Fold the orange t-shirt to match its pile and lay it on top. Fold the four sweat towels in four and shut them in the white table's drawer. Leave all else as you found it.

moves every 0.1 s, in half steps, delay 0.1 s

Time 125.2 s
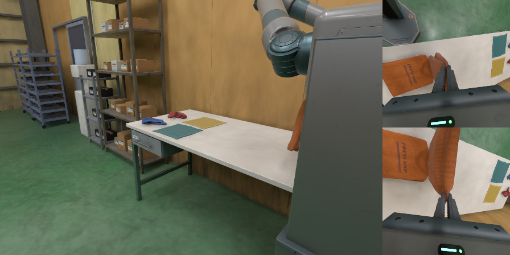C517 R669541535474593527435463566007e706495436 L628541494474593526435463566006e580442515

hold
hold
hold
hold
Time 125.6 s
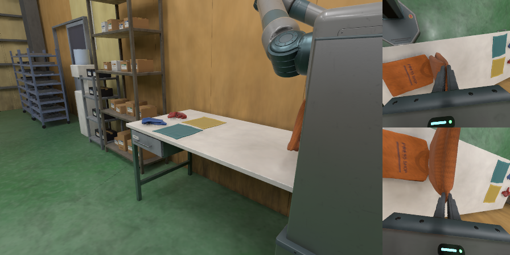C517 R669541535474593527435463566007e706495436 L628541494474593526435463566006e580442515

hold
hold
hold
hold
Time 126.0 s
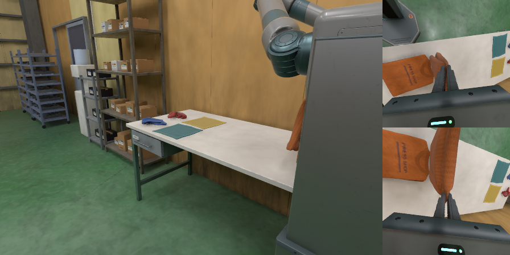C517 R669541535474593527435463566007e706495436 L628541494474593526435463566006e580442515

hold
hold
hold
R506510492 L506510494
R514526486 L513524490
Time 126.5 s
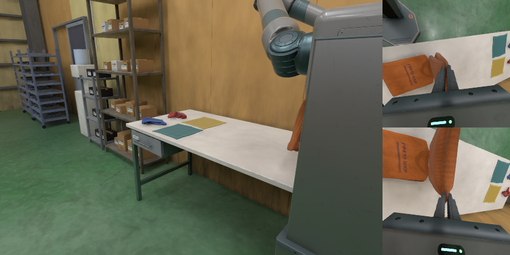C517 R669541535474593527435463566007e706495436 L628541494474593526435463566006e580442515

R523542480 L518540484501502501500
R528552477500502500500 L524548479
R531554472 L527552476
R530552468 L528552472
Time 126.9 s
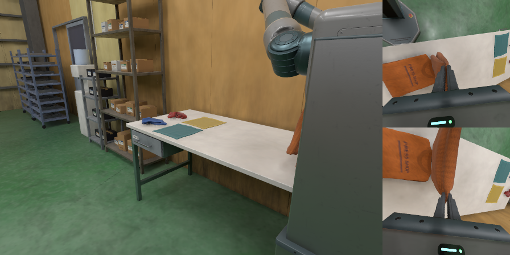C517 R673548533474593527435463567007e710500433 L631548492474593527436462567006e586445516

R530550465501500501500 L527550468
R530548462 L528548463503500500500
R533548462 L533548462
R533546462501500501500 L534546460
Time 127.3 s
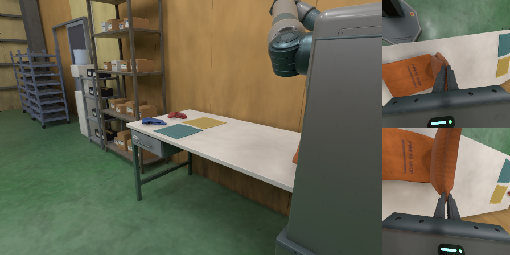C517 R679558527474593527436462567007e719508427 L637558487473592528436461566006e602450515

R534546460 L534546460e575528485
R533544462501498501500 L534546460500500500500
R533544462501498501500 L533546462
R533544462 L533546462
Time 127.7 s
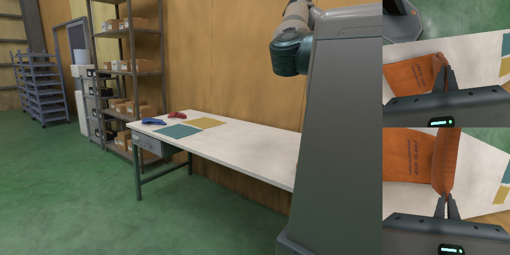C517 R684565522473592528436461566007e725513422 L642565482473592528436461566006e612454513

R533548462501500501500 L533546462501500501500
R533548462 L534548463
R533548462501500501500 L533548462
R533546462 L533548462501500501500
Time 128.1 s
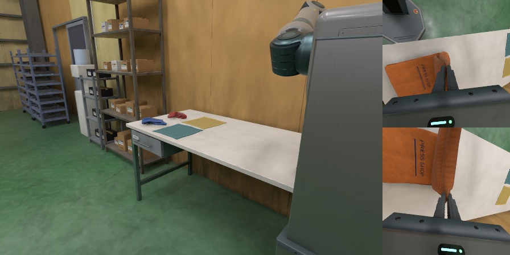C517 R690574516473592528436460566007e731518416 L648574476472592529436460566006e624460510

R533546462501500501500 L533546462
R533546462503500503500 L534546463503500500500
R533546462 L533548462
R534548463 L531548463503500500500
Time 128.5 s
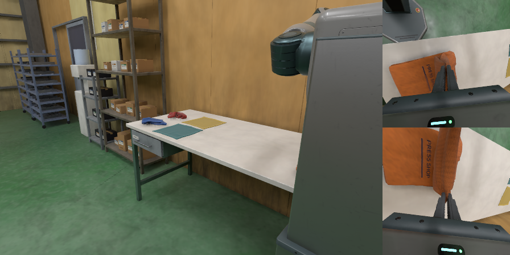C517 R695582510472591529437459566007e736524408 L654582470471591530437459566006e635467505

R533546465501498501500 L531548463501500501500
R531546463 L531546463501500501500e552544465
R531548463503500503500 L533548465501500501500e551544463
R531548463 L533546465
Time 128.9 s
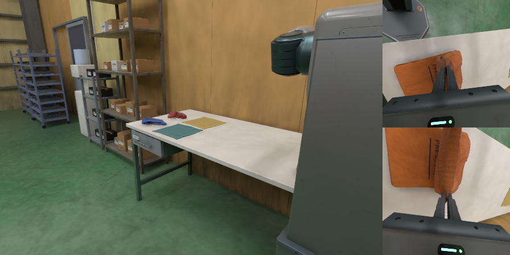C517 R702591503470591530437458565007e740531399 L660592463470590531437457565006e647477498

R531548463 L531548463501500501500
R530546465503500500500 L531546463
R531548466504500501500 L531548463503500500500
R533548465 L531548466503500500500
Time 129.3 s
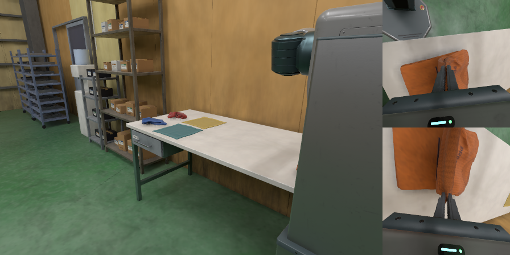C517 R707599498470590531438456565007e743535394 L665599458469590531438456565006e653483493

R533546465503500503500 L530548465504500501500
R531546463 L531548463e531564466
R530546465503500503500 L533546465e523580477
R530548465 L531548466501500501500e513588484
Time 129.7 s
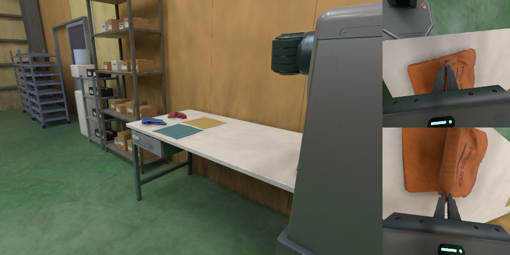C517 R713607492468589533438454564007e745540386 L671607452468589533438454564006e659492486

R531548466503500503500 L530548465503500503500e511594480
R531548466 L530548465e509596477
R531544466504500501500 L530546465504500501500e506596475
R528546466506500503500 L530546465504500501500e507596465
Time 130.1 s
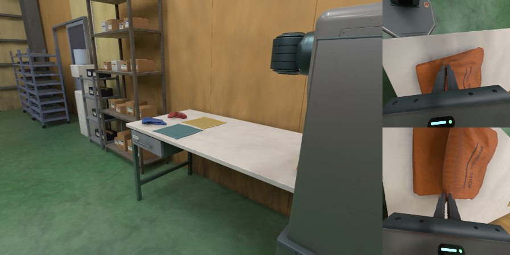C517 R719616486467588534439453564007e746544379 L677616446466588534439452563006e662507483

R528546466507500504500 L530546465506500503500e509590458
R528546466506500506500 L530546468507500504500e511574449
R527540470506500506500 L525540472e514558449
R521532476504500504500 L520532477504502504500e510548456
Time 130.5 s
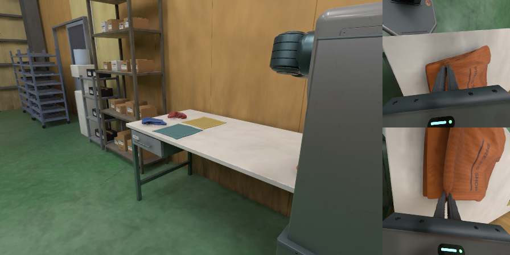C517 R724624480465586537441449562007e746549372 L682624440464586537440449561006e663522476

R511518486 L511520486e504534473
Le500524486
L500500497501500499500
hold
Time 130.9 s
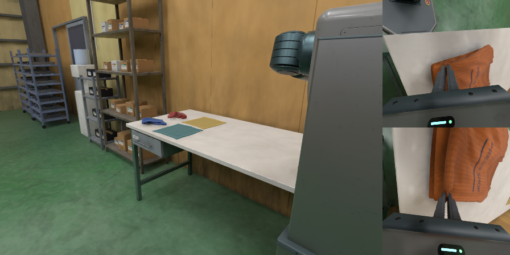C517 R726627478463585539441447561007e746551369 L685627438463585538442447561007e664529471

hold
hold
hold
hold
hold
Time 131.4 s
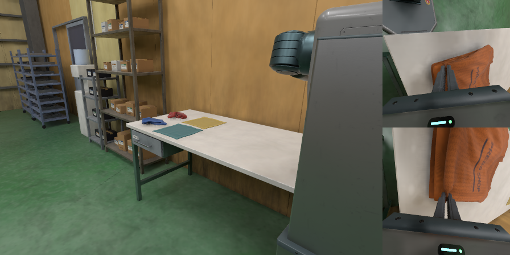C517 R726627478463585538441447561007e746551369 L685627438463585539441447561007e664529470

hold
L497500500
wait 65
R501498496 L501498496
R504498493 L504498493
R507498490 L506498492
R507498490 L506498492
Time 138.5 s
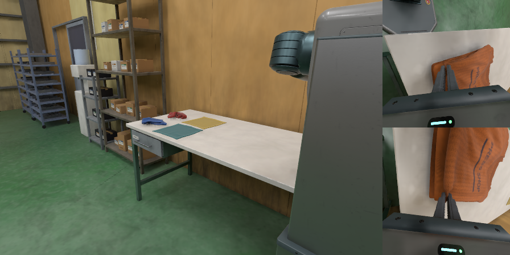C517 R727627477463585538441447561007e746551368 L685627437463585539441447561007e664529470

hold
L501498496
L499498499
hold
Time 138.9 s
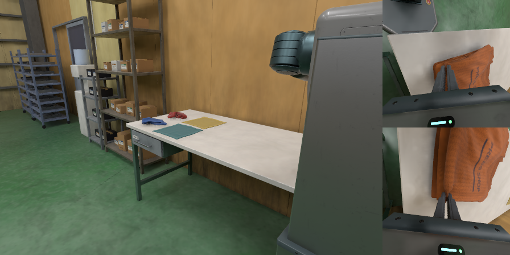C517 R728627476463585538441447561007e746551367 L686627436463585539441447561007e665529468

hold
hold
R497498500500500500522 L497498500500500500523
hold
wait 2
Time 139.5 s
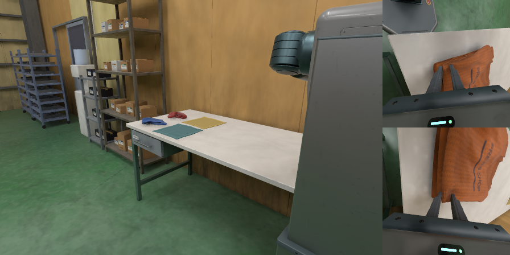C517 R728627476463585538441447561029e746551367 L686627436463585539441447561030e665529468

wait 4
R496498501 L497500503
R494498503 L496500504
hold
hold
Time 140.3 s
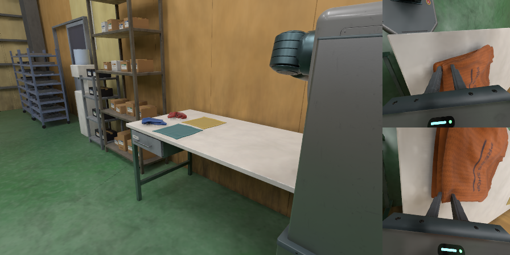C517 R728627476463585538441447561029e746551368 L686627436463584539441446561030e665529469

hold
R499496499 L499496499
R503486494497500497500 L501486496497500497500
R507472490494500494500 L506472492494500494500
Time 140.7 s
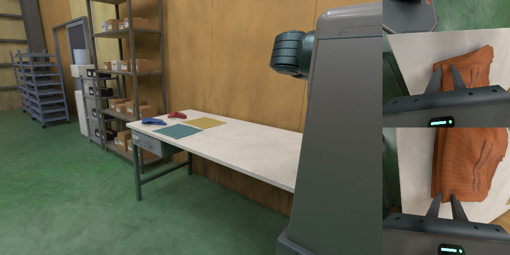C517 R728627476463585538441447561029e746551368 L686627436463585538441447561030e665529469

R507458490492500492500 L507458490490500490500
R506450492487500487500 L506450492487500487500
R500444494483500483500 L501446496483500483500
R500444497480500480500 L499444499480500483500e474454565
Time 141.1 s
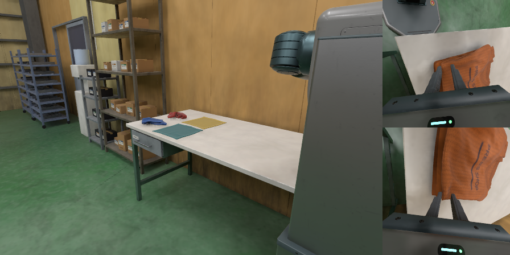C517 R729621475468588534439453564029e749547368 L688621435468589534438454564030e664525473

R497448500482500482500 L497450500480500483500
R497458500482500484500 L497458500482500484500
R497472500 L497474500
L497486500494498494500
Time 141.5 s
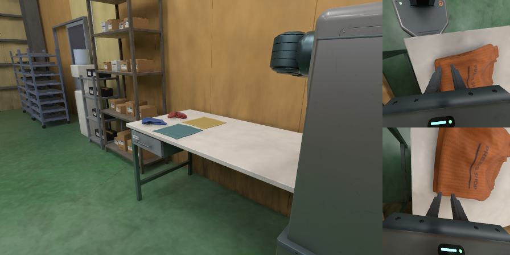C517 R729613475477594524435467568029e751539374 L688613435478595524435467568030e660518484

R497496497497498497500
L499498499
hold
hold
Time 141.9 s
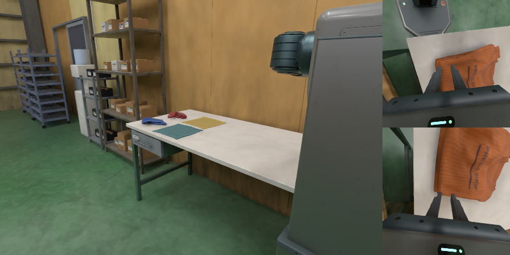C517 R729612475479595522434469568029e751537376 L688612435479595522434469568030e658517486

hold
B500501500
B503507500
B507519500
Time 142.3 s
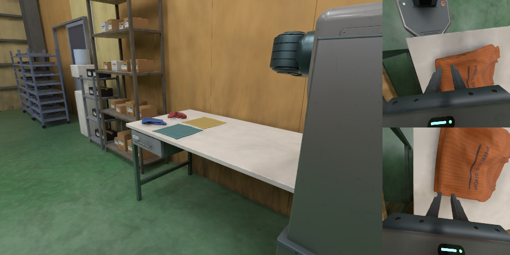C517 R729612475479595522434469568029e750537376 L688612435479595522434469568030e658517486

R496498504 B512533500
B517545499
B520554500
B521558500
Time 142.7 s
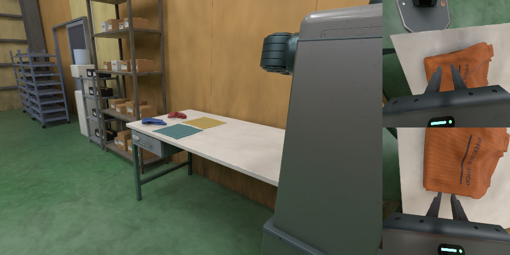C517 R722612489479595522434469568029e745537388 L681612449479595522434469568030e652517498

B521557500
B520552499
B516544499
B512534500
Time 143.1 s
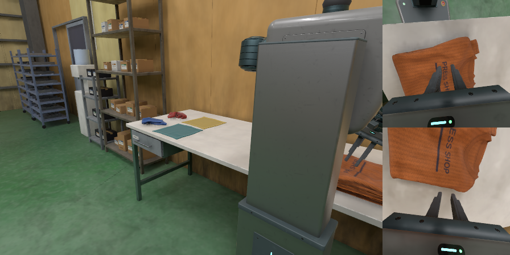C517 R711612515479595522434470569029e732537415 L669612475479595522434470568030e640517525

B508521500
hold
hold
hold
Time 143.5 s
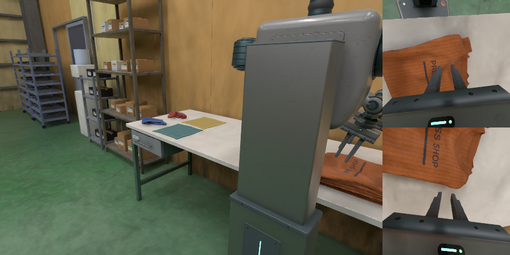C517 R708612520479595521434470569029e730537420 L667612480479595522434470568030e638517530

hold
hold
hold
hold
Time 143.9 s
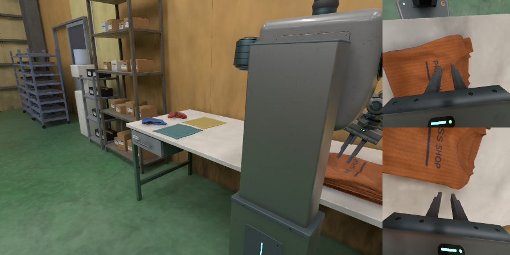C517 R709612519479595522434469568029e730537420 L668612479479595522434469568030e638517530

hold
hold
L497498497
hold
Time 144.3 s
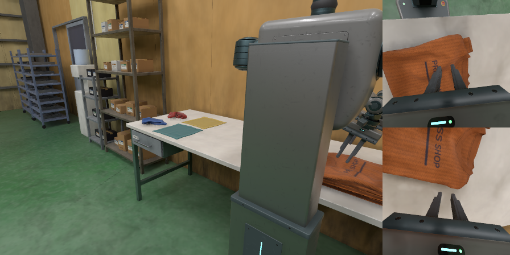C517 R709612519479595522434469568029e730537420 L667612479479595522434469568030e638517530

hold
R492498509496500496504 L479498493496500496504
R486498514491500492510 L459498485491500492510
R480498523487500487500 L438500477487500487500
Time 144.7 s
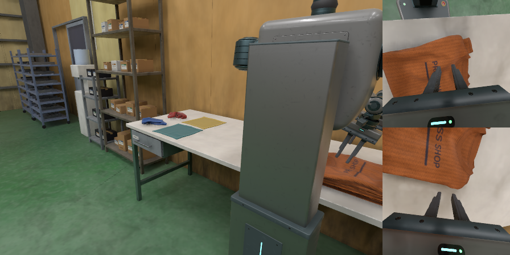C517 R708612520480596520433472569039e729536422 L665612478480596520433472569040e637517532

R479498527486500486504 L425500473486500486504
R477500528484500484500 L418502472483500486500
R480502528484500484503 L418502469483500486503
R482504527484500484500 L418506469483500486500
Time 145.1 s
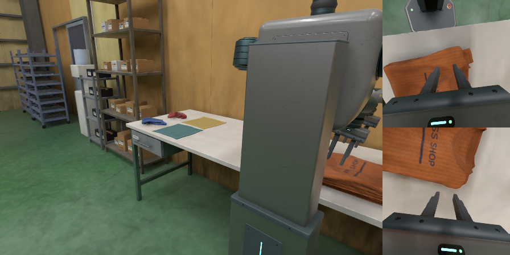C517 R705612524487598513432482571046e726534430 L654612474488598513432482571047e631519538

R483510525486500486500 L419510470486500486500e458524537
R484518524486500486500 L419520470487500487500e459534530
R486528523489500486503 L425528473487500490503
R489530520491500489500 L435532475489500492500
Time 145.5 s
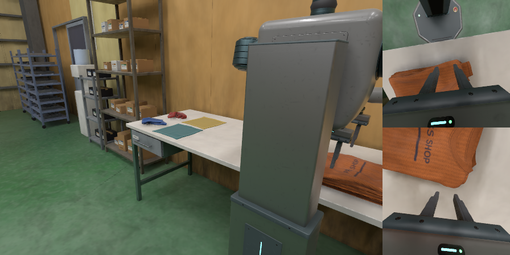C517 R703615529496600503431495572049e719533444 L639615469497600504431495572050e622526545

R492528514494500492500 L449528480492500494500
R496518507496500496500 L467518487496500496500
hold
hold
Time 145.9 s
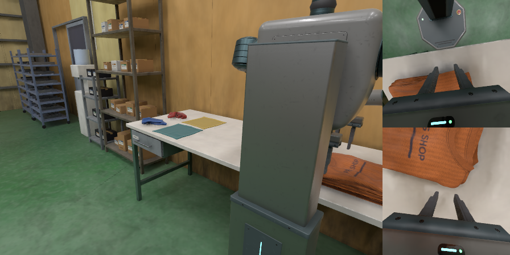C517 R702619531500600500430500572049e715534449 L633619466500600500431500572050e618532547

hold
R499498499
L499500499
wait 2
L500500497
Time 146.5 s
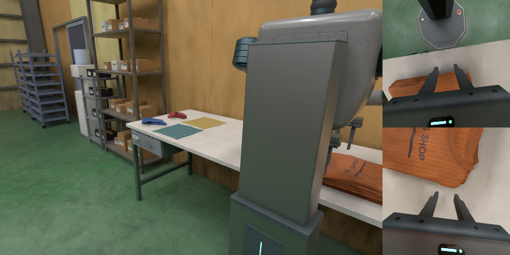C517 R702619531500600500430500572049e715534449 L632619466500600500431500572050e618532547

R500498497
L500500497
hold
hold
R499506499 L500506497
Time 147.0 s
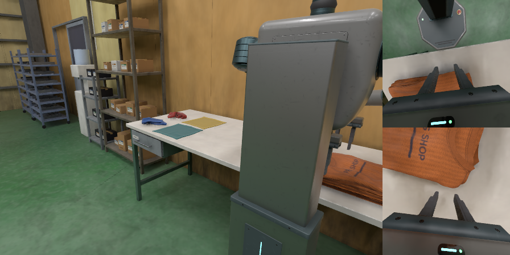C517 R702619531500600500430500572049e715534449 L633620466500600500431500572050e618532546

R500514497500500500497 L500514497500500500497
R499524496 L501524496
R500528494 L503528494
R500530494 L504530496
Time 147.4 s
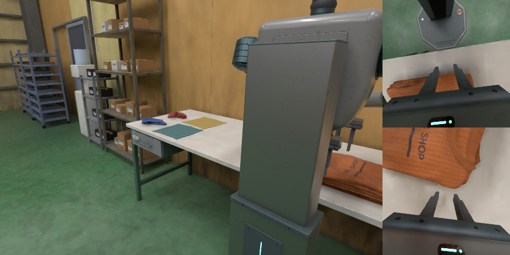C517 R702622531500600500430500572046e714535449 L633622466500600500431500572047e618534546

R501530496501500499500 L504532496
R499530496 L503532500
R496528496 L506530503e496510499
R489524489 L510524510
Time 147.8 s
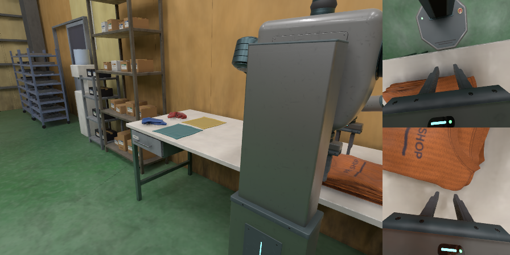C517 R702628530500600500430500572046e713538449 L634628465500600500431500572047e617538545

R483518483 L514518511
R479510479 L516510516
R476504476 L517504517
R476500476 L517500517
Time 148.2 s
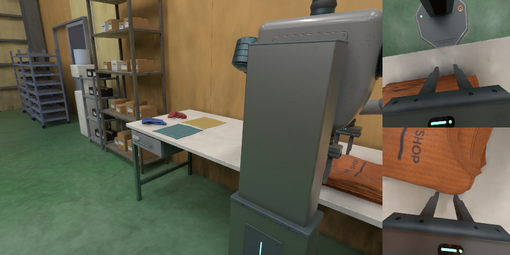C517 R700631528500600500430500572046e713540447 L636631468500600500431500572047e617538545

R474498475 L516498516
R473498476 L516498516
R473498476 L514498514
R477498477 L511498511
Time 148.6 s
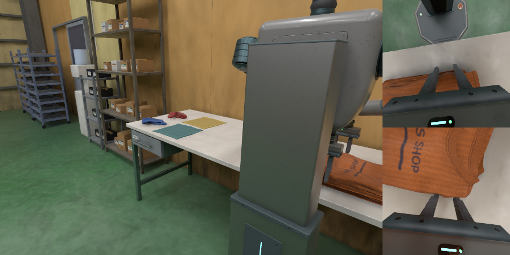C517 R695631524500600500430500572046e715541444 L639631471500600500431500572047e616536547

R482498482 L510498510
R484500484
R484502487 L510500507503500497497
L508502506503502497509
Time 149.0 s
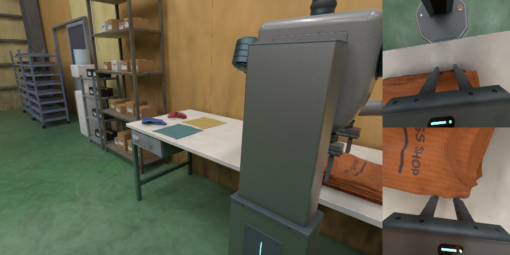C517 R695631522502600502431500572046e716541442 L640631471498600499430499571044e615536547

hold
hold
hold
L500500500
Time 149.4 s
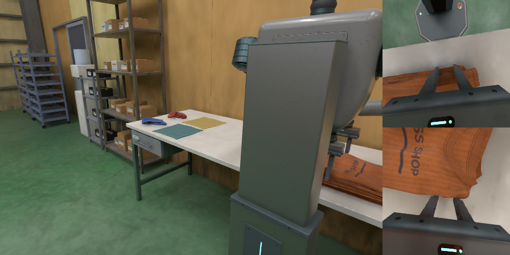C517 R693631522501600501430500572046e716541442 L641631472499600500431500572046e616536547

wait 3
R496504496
hold
R496502496 L499496499
R497494497499502501500 L496488499
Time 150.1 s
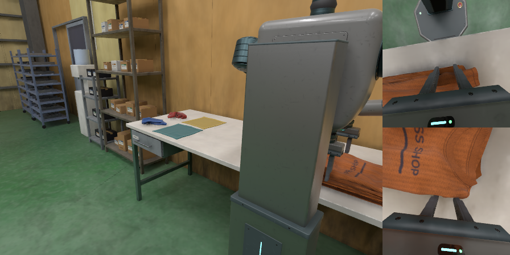C517 R693630522501600501430500572046e716541442 L641631472500600500431500572046e616536547

R500486500497502503500 L493482496
R506478506 L487476490501498499500e507486501
R513468513499502501500 L482470484501500499500
R521452516500506500500 L473452482501506499500
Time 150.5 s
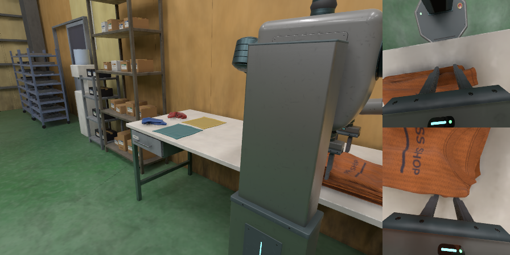C517 R694628522499600499431500572046e716540443 L640628471500600500430500572046e616535548

R525438511500514500500 L469438486500514500500
R524426496500524500500 L466428497500524500500
R517426477500534500500 L466430511500534500500
R511434455500540500500 L470440521501540501500e497424528
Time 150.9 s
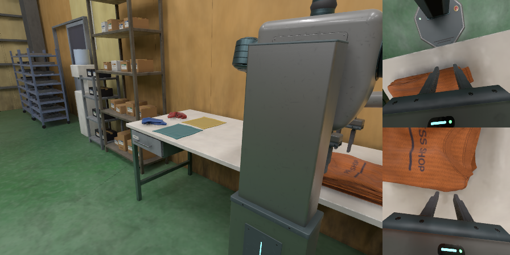C517 R698618523499600499438500578046e718535443 L635618470501600500437500578046e618529548

R501446436499544499500 L475452528501544501500
R494456424499544499500 L477462531500544503500
R487464419500544500500 L477470534501544501500
R484470417500544500500 L476476535500544500500
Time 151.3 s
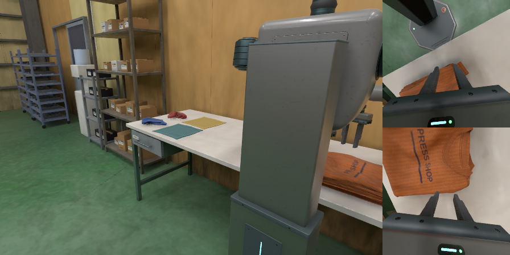C517 R698609513500600500460500592046e725531435 L631610475501600500459500591046e617518552

R481476414499544501500 L477480534500546500500
R479480414497546500500 L480482534500546500500
R477484415499546501500 L482484533501544501500
R474488418499544501500 L483488534501544501500
